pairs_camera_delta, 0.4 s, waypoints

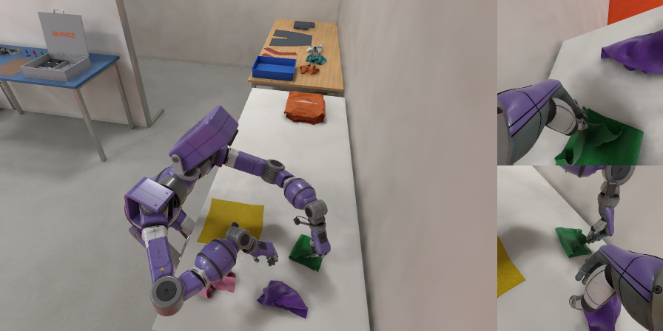R 58 379 1177, -2 75 66, 98 -11 16, 30, tips 15 25 124, 21 69 125, 4 70 126, -13 70 122. L 276 378 1240, -10 63 77, -41 -73 54, 0, tips 16 -42 124, 22 -51 126, 3 -45 124, -13 -46 122. Base. Camera 1956, 2 -75 -66

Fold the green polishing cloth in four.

R: grip=+1 thumb thumb_x=+0 thumb_y=+0 thumb_z=+0 index index_x=+0 index_y=+0 index_z=+0 middle middle_x=+0 middle_y=+0 middle_z=+0 ring ring_x=+0 ring_y=-1 ring_z=+0 | L: position x=+7 y=+29 z=-5 rotation rx=+3.5 ry=-2.2 rz=+0.4 thumb thumb_x=+4 thumb_y=-36 thumb_z=-20 index index_x=-3 index_y=+24 index_z=-12 middle middle_x=+2 middle_y=+8 middle_z=-5 | base forward=+0 left=+0 turn_left=+0.0
